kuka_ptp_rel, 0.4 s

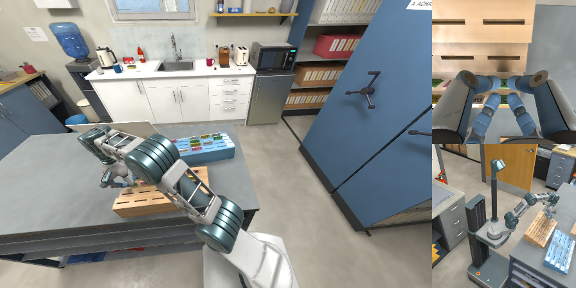R joints -51 -6 37 72 1 71 9, 418 524 109, 1 0 -100, 68 73 0, 21, tips 0 -20 158, 20 0 157, 0 20 158, -20 0 158. Torso joints 587. Base. Camera 22 156 703, 71 -6 -70, -9 -100 0

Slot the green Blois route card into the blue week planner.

PTP_REL {A1 0.10, A2 -0.17, A3 0.72, A4 1.43, A5 -0.06, A6 -2.15, A7 0.14}
GRIP(5.4)
SET_thumb({thumb_x 0.0, thumb_y 9.4, thumb_z 0.1})
SET_index({index_x -8.7, index_y 0.0, index_z 0.1})
SET_middle({middle_x 0.0, middle_y -8.3, middle_z 0.1})
SET_ring({ring_x 8.4, ring_y 0.0, ring_z 0.1})
